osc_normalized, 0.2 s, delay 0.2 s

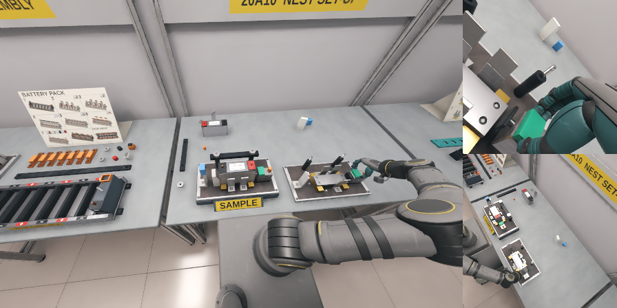R 309 -444 92, 1 0 -100, 100 -2 1, 33, tips 12 16 105, 17 60 105, 3 61 105. Base. Head -6 53. Camera 13 150 691, 60 -6 -80, -10 -100 0

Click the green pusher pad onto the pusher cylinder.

[0.000, 0.000, 0.000, 0.000, 0.000, 0.000, 0.00, 0.000, -0.020, 0.001, 0.000, 0.020, 0.001, 0.000, 0.013, 0.001, 0.000, 0.000, 0.000, 0.000, 0.000]
